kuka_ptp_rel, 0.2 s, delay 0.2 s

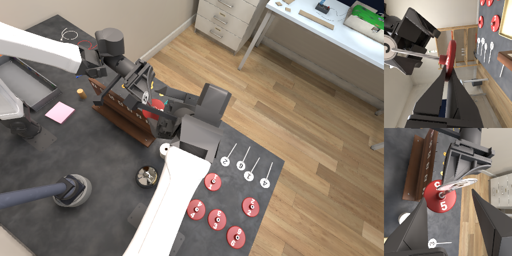R joints 11 -19 104 59 52 84, 303 -110 287, 34 69 -64, 74 23 64, 75. L joints 33 10 117 -30 31 67, 324 -70 236, -4 -100 -6, 30 4 -95, 8. Camera 109 -286 695, 44 12 -89, 54 -82 15

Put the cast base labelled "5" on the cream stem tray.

R: PTP_REL {A1 3.67, A2 3.84, A3 -4.74, A4 5.93, A5 6.69, A6 6.25}
L: GRIP(0.0)
